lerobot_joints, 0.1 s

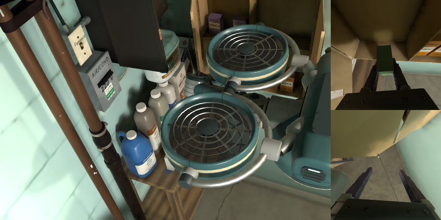R joints 88 20 -67 106 -86 102 25, 293 -16 1179, 1 17 -99, 88 -46 -7, 80. L joints 72 74 -103 88 43 -24 -122, 448 419 1004, 69 9 -72, 14 -99 1, 30. Torso joints 698. Camera -690 8 2107, 57 41 -71, 43 -89 -17
{"right_j1.pos": 87.6, "right_j2.pos": 19.6, "right_j3.pos": -66.7, "right_j4.pos": 106.4, "right_j5.pos": -86.1, "right_j6.pos": 102.4, "right_j7.pos": 24.9, "right_grip.pos": 100, "left_j1.pos": 71.9, "left_j2.pos": 74.2, "left_j3.pos": -103.3, "left_j4.pos": 87.8, "left_j5.pos": 42.6, "left_j6.pos": -23.6, "left_j7.pos": -121.7, "left_grip.pos": 38, "t1.pos": 697.5}

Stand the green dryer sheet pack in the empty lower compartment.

{"right_j1.pos": 87.6, "right_j2.pos": 19.6, "right_j3.pos": -66.7, "right_j4.pos": 106.3, "right_j5.pos": -86.1, "right_j6.pos": 102.4, "right_j7.pos": 24.8, "right_grip.pos": 100, "left_j1.pos": 75.0, "left_j2.pos": 64.6, "left_j3.pos": -106.9, "left_j4.pos": 73.0, "left_j5.pos": 56.9, "left_j6.pos": -19.9, "left_j7.pos": -133.2, "left_grip.pos": 0, "t1.pos": 697.5}
